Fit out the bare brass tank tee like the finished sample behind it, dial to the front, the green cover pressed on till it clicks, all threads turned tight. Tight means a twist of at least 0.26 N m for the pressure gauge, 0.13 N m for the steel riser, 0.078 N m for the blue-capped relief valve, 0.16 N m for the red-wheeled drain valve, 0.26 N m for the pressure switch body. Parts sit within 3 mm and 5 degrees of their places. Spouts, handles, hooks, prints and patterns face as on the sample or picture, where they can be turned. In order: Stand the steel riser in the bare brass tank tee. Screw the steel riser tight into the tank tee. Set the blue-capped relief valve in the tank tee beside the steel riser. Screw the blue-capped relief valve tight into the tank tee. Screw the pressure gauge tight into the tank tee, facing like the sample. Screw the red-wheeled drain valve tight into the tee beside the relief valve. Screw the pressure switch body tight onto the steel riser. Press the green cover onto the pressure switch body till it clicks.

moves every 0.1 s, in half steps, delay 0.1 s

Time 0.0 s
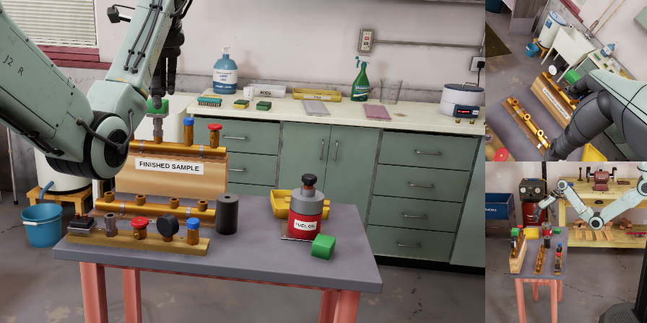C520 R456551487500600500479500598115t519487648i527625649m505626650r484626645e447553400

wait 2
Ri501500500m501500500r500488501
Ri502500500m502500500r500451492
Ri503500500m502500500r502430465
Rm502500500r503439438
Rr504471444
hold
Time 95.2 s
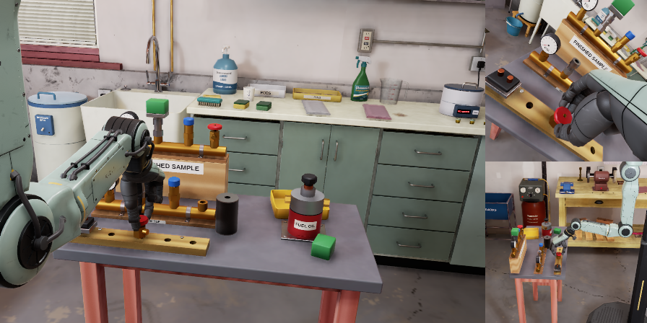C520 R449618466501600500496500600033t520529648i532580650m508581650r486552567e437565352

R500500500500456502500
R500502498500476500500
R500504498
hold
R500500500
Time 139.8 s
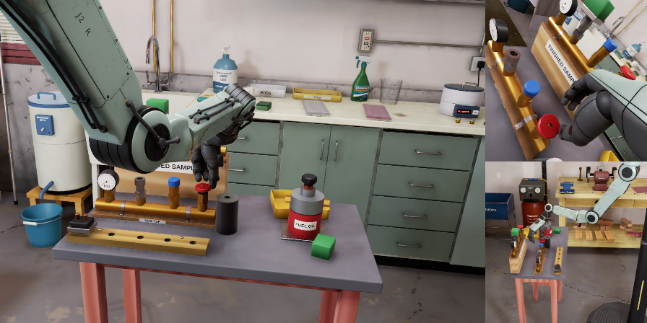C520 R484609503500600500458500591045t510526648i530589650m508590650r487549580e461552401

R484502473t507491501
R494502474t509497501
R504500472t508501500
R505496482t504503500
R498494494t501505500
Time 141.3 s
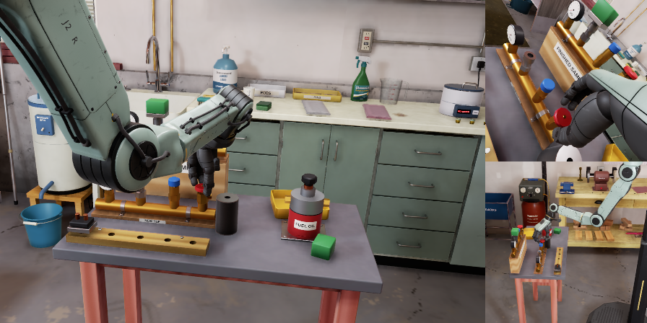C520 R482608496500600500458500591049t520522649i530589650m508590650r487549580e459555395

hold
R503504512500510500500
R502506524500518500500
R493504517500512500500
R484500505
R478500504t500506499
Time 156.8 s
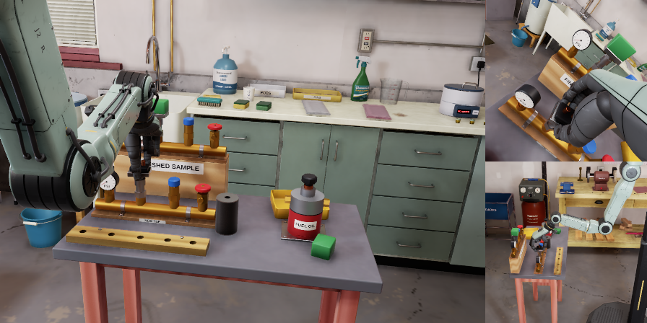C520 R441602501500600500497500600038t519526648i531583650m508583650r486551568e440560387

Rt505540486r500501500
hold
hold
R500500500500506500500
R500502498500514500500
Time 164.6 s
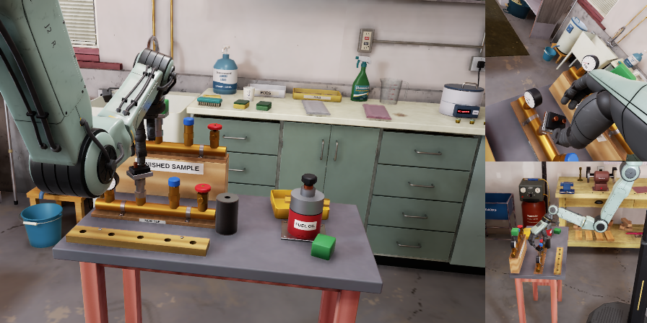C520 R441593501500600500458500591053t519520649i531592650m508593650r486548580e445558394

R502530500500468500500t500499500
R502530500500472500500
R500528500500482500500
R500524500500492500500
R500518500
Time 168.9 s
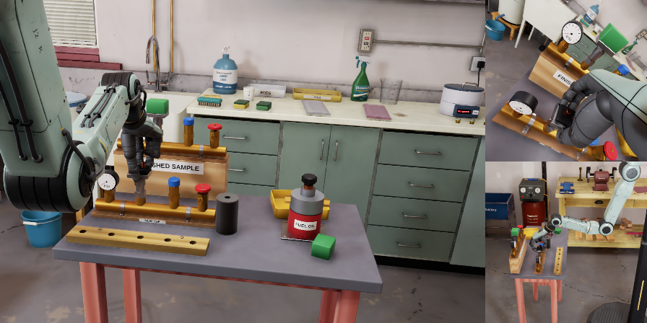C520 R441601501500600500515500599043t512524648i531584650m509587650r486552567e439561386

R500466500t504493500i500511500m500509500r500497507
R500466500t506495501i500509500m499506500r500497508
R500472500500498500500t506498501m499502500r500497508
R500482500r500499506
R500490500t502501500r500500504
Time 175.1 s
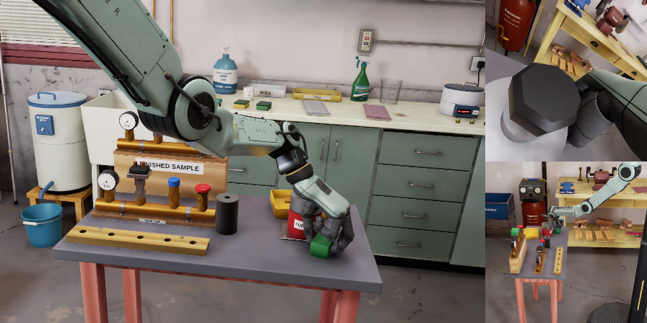C520 R556628464499600500590500456038t520525649i531582650m508582650r487548573e479539410

Rr500501497
R500498500
R500482500r500501497
R500462500
R500436500
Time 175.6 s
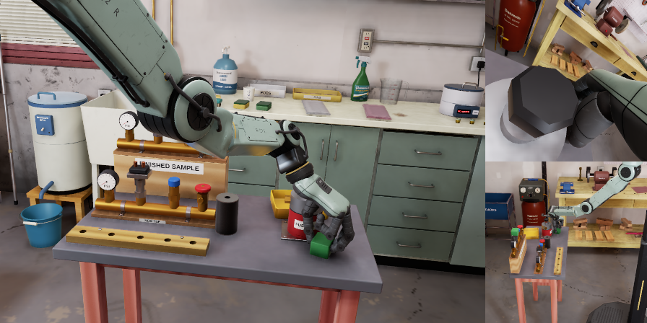C520 R557625465499600500590500456038t520525649i531582650m508582650r486550569e478541409

R498414500r500502499
R490404503500496500500
R480404507500490500500
R453424515498478500500
R426446525498464500500
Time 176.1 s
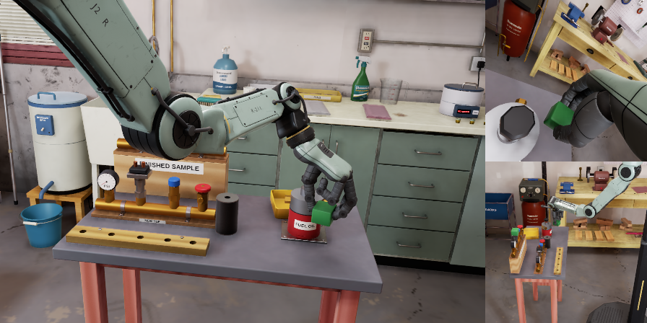C520 R553601466500600500592500461038t520525649i531582650m508582650r486552567e471547403

R406468531500454500500
R396480535500450500500
R394490535500448502500
R394492535500448502500
R394490535500448502500
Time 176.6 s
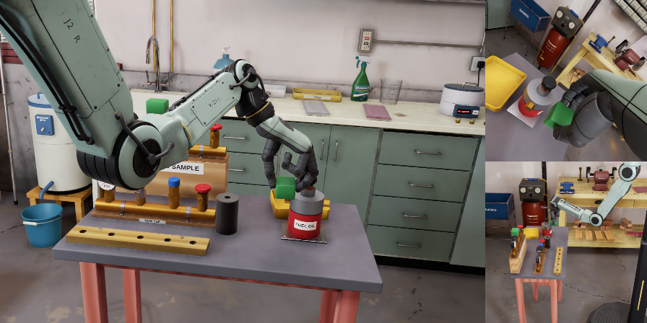C520 R527594474500600500600500505038t520525649i531582650m508582650r486552567e456557393

R394488535500450502500t505540486
R394490535500450502500
R394490535500448502500
R394490535500448502500
R394490535500448502500
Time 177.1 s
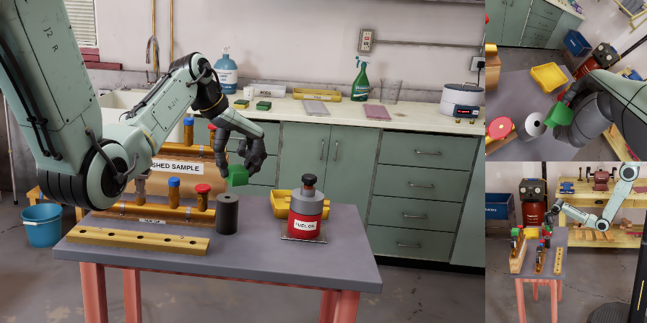C520 R498591483500600499586500550038t520526648i531582650m508582650r486552567e447560386

R394490535500448502500
R394490535500448502500
R394490535500448502500
R394488535500448502500
R394488535500448504500
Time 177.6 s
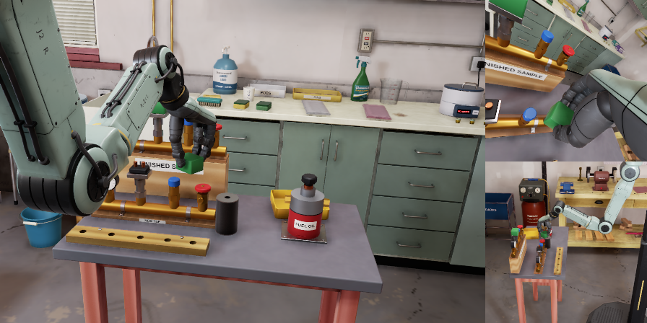C520 R467588493501600499549500587038t520526648i531582650m508582650r486552567e443561386

R396488535502448504500
R404490533502452502500
R414492530500458502500
R439502522500472502500
R469514512500486502500
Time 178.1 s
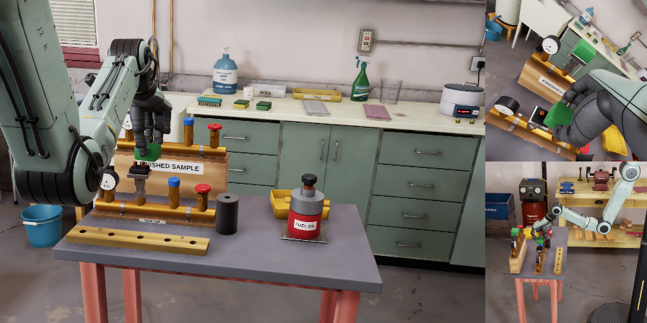C520 R444585501501600500512500599038t520526648i531582650m508582650r486552567e440559391

R488514503500494502500
hold
hold
R500502500500500502500
hold
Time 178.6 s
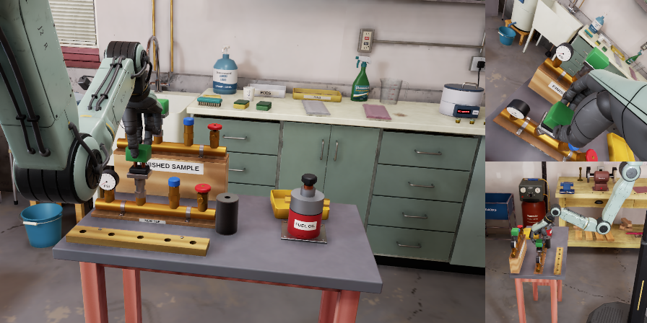C520 R441587501500600500508500600038t520526648i531582650m508582650r486552567e440559390

hold
R502500500500496500500
R502504500500492500500
R502506502500492500500
R500508500
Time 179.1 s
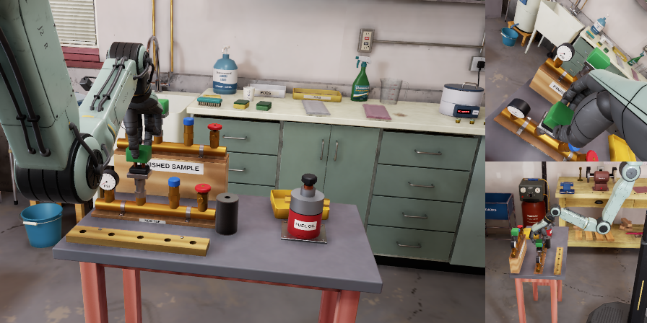C520 R442588501499600499504501600038t520526648i531582650m508582650r486552567e440559390

R500510500
R500512500
R500510500
R500508500
R500510500
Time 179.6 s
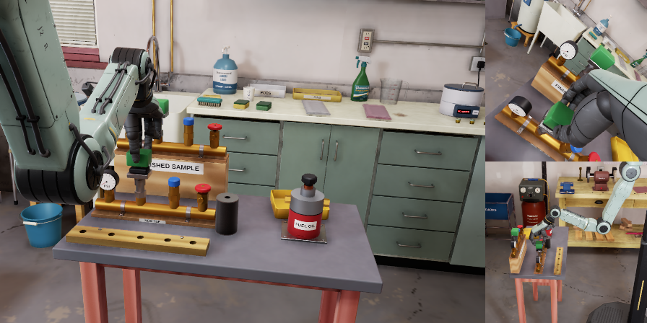C520 R442591502500600499503501600038t520526648i531582650m508582650r486552567e440560390

R500510500
R500510500
R500510500
R500510498
R500508500
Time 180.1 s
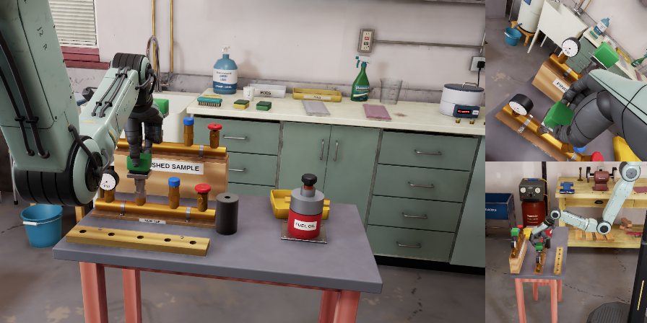C520 R442594502500600499503501600038t520526648i531582650m508582650r486552567e440560389

R500508500
R500510500
R500510500
R500512500
R500514500
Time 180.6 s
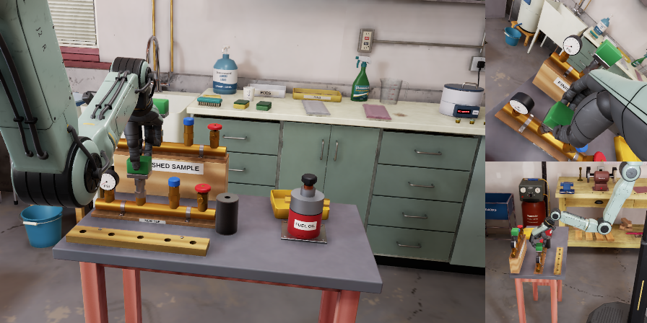C520 R442595502500600500503500600038t521525648i531582650m508582650r486552567e440560389

R500500500
hold
hold
Rt503540487m499480493
hold
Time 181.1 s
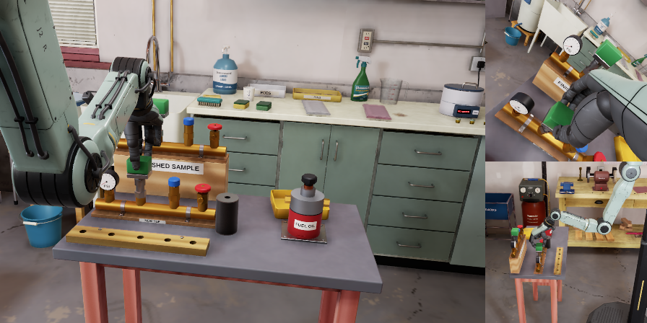C520 R442595502500600499503501600038t521525648i531582650m508581650r486552567e440560389

hold
R500506500
R500512500
R500516500
R500522500
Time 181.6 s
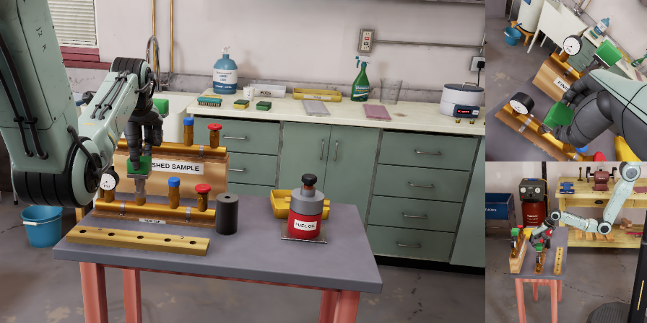C520 R442595502500600500503500600038t520525648i532582650m509582650r486552567e440560389

R500528500
R500532500
R500538498
R500540498
R500542500
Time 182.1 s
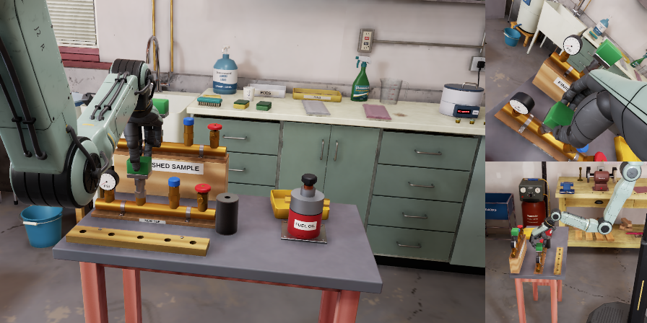C520 R442596502500600501503499600038t520525648i531582649m509581650r486552567e440560388

R500544500
hold
hold
R500532498t501522496i498491498m499490497
R500522498t500501500i500500501m500499500
R500514498t500499500i500501500m500501500
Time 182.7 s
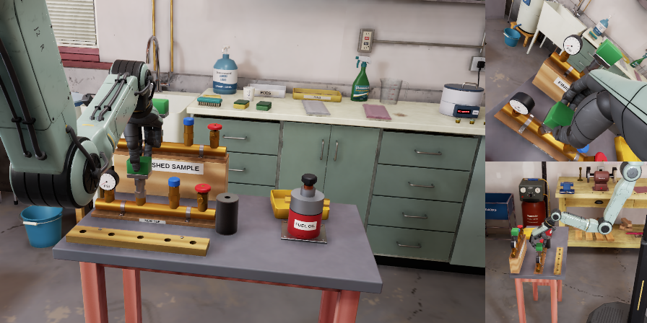C520 R442596502500600500503500600039t520523649i531582649m508581649r486552567e440560388

R500504498
R500492498t500500499i500500499
R500488498i500501500m500501500
R500476498t500496500i500505500m500505500r500500501
R500460496t500494500i500510500m500511499r500498505
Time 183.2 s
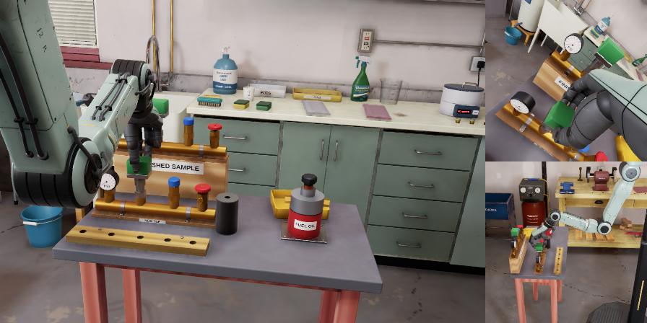C520 R442595501500600500503500600045t520521648i531585649m509585650r486552568e440560389

R498444478t500493501i499513501m500514500r500499506
R495434458t500496500i499508500m500509500r500499506
R494434438t500499500i500503500r500499506
R493440428t500501500r500498505
R494456442r500498504
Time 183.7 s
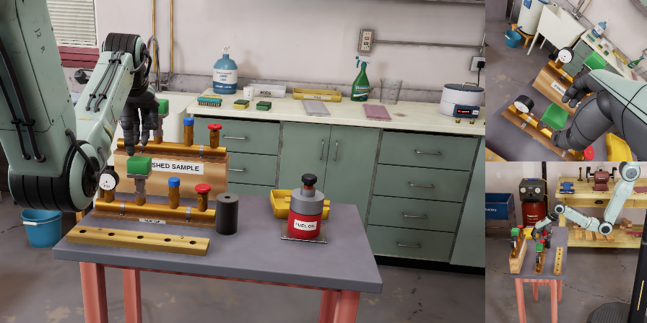C520 R441579491500600500504500600062t520515648i531596650m509597649r487550576e440562383

R496474464r500499503
R497488484
hold
hold
hold
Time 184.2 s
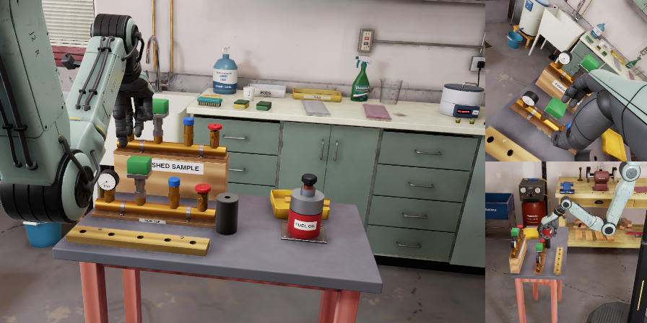C520 R440574484500600500503500600061t520516648i531596650m509597649r487548580e439562381

hold
hold
hold
hold
hold
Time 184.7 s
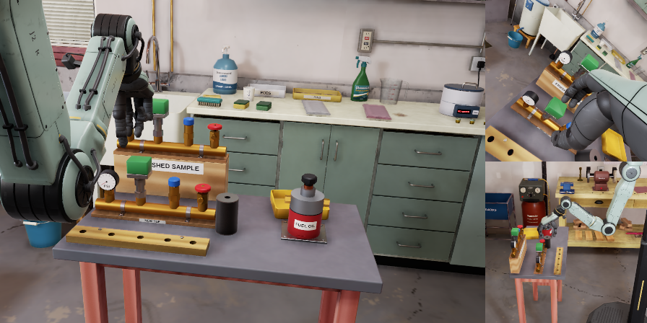C520 R440574484500600499503501600061t520516648i531596650m509597649r487548580e439562381

hold
hold
hold
hold
hold
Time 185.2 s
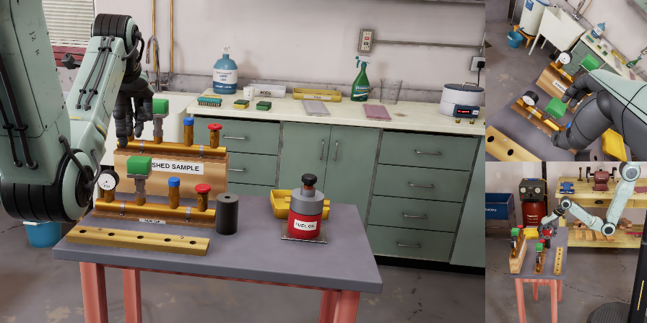C520 R440574484500600499503501600061t520516648i531596650m509597649r487548580e439562381

done
